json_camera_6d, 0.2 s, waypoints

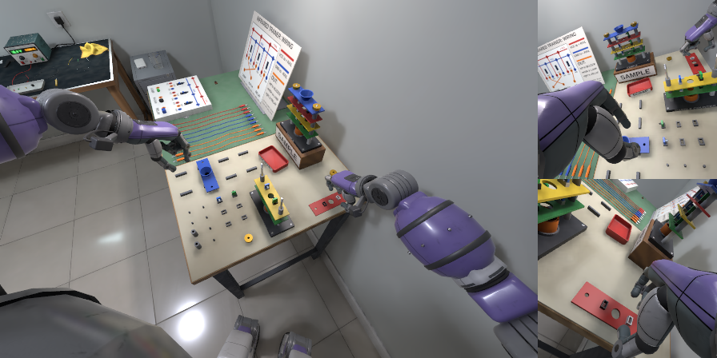R 212 60 648, 5 56 83, -42 -74 53, 30, tips 16 16 107, 16 78 108, 6 44 74, -10 40 66. L -228 -43 526, 14 66 74, -66 62 -43, 14, tips 15 -26 124, 15 -68 126, 6 -43 74, -10 -40 66. Base. Camera 605, 0 -58 -82
{"right": {"position": [0.212, 0.060, 0.648], "rotation": [-0.905, 0.375, -0.203, -0.423, -0.738, 0.526], "gripper": 0.030, "thumb": [0.016, 0.016, 0.107], "index": [0.016, 0.078, 0.108], "middle": [0.006, 0.044, 0.074], "ring": [-0.010, 0.040, 0.066]}, "left": {"position": [-0.228, -0.043, 0.526], "rotation": [0.742, 0.427, -0.517, -0.657, 0.619, -0.431], "gripper": 0.014, "thumb": [0.015, -0.026, 0.124], "index": [0.015, -0.068, 0.126], "middle": [0.006, -0.043, 0.074], "ring": [-0.010, -0.040, 0.066]}, "base": [0.000, 0.000, 0.000]}

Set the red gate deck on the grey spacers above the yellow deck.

{"right": {"position": [0.205, 0.072, 0.682], "rotation": [-0.899, 0.392, -0.195, -0.434, -0.735, 0.521], "gripper": 0.031, "thumb": [0.016, 0.016, 0.107], "index": [0.016, 0.078, 0.108], "middle": [0.006, 0.044, 0.075], "ring": [-0.009, 0.040, 0.066]}, "left": {"position": [-0.228, -0.043, 0.526], "rotation": [0.742, 0.428, -0.516, -0.657, 0.617, -0.433], "gripper": 0.014, "thumb": [0.015, -0.026, 0.124], "index": [0.015, -0.067, 0.126], "middle": [0.006, -0.043, 0.074], "ring": [-0.010, -0.040, 0.066]}, "base": [0.000, 0.000, 0.000]}
